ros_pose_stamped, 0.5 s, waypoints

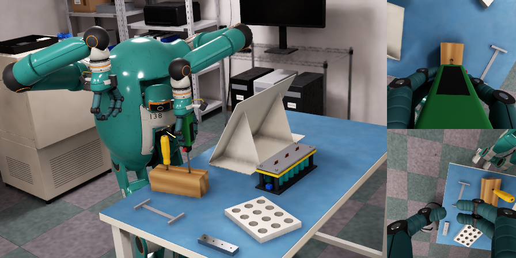R 402 -333 332, 0 0 -100, -51 86 0, 14, tips 0 -16 129, 12 15 131, -12 15 131. L 411 -78 195, 0 0 -100, 52 -86 0, 36, tips 0 27 145, 12 -26 146, -12 -26 146. Base. Camera 1697 -846 793, -79 49 -35, 55 83 -8
right_pose: {position: {x: 0.4024, y: -0.3326, z: 0.3324}, orientation: {x: -0.265, y: 0.964, z: 0.001, w: 0.001}}
right_gripper: {position: 0.0141}
right_thumb: {thumb_x: 0.0000, thumb_y: -0.0162, thumb_z: 0.1294}
right_index: {index_x: 0.0115, index_y: 0.0151, index_z: 0.1311}
right_middle: {middle_x: -0.0115, middle_y: 0.0150, middle_z: 0.1306}
left_pose: {position: {x: 0.4111, y: -0.0779, z: 0.1947}, orientation: {x: 0.963, y: 0.268, z: 0.002, w: 0.001}}
left_gripper: {position: 0.0359}
left_thumb: {thumb_x: 0.0000, thumb_y: 0.0269, thumb_z: 0.1451}
left_index: {index_x: 0.0115, index_y: -0.0263, index_z: 0.1463}
left_middle: {middle_x: -0.0115, middle_y: -0.0260, middle_z: 0.1462}
base: {forward: 0.0000, left: 0.0000, turn_left: 0.000}

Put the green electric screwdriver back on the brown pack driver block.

right_pose: {position: {x: 0.4022, y: -0.3323, z: 0.3321}, orientation: {x: -0.265, y: 0.964, z: 0.001, w: 0.001}}
right_gripper: {position: 0.0137}
right_thumb: {thumb_x: 0.0000, thumb_y: -0.0161, thumb_z: 0.1298}
right_index: {index_x: 0.0115, index_y: 0.0144, index_z: 0.1311}
right_middle: {middle_x: -0.0115, middle_y: 0.0145, middle_z: 0.1308}
left_pose: {position: {x: 0.4114, y: -0.0776, z: 0.1657}, orientation: {x: 0.963, y: 0.268, z: 0.003, w: 0.000}}
left_gripper: {position: 0.0210}
left_thumb: {thumb_x: 0.0000, thumb_y: 0.0034, thumb_z: 0.1356}
left_index: {index_x: 0.0115, index_y: -0.0071, index_z: 0.1406}
left_middle: {middle_x: -0.0115, middle_y: -0.0072, middle_z: 0.1406}
base: {forward: 0.0001, left: 0.0001, turn_left: 0.000}
